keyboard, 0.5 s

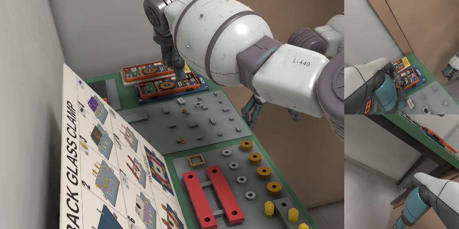R 228 730 1050, 9 100 2, -99 9 -4, 119, tips 21 -14 152, 30 130 154, 6 130 154. L -43 489 949, 0 100 1, 23 1 -97, 4, tips 24 -40 133, 27 -74 135, 9 -54 83. Base. Camera 1407, -6 54 84, 99 11 0

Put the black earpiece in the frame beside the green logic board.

L> a81 f6 w30 q2 x4
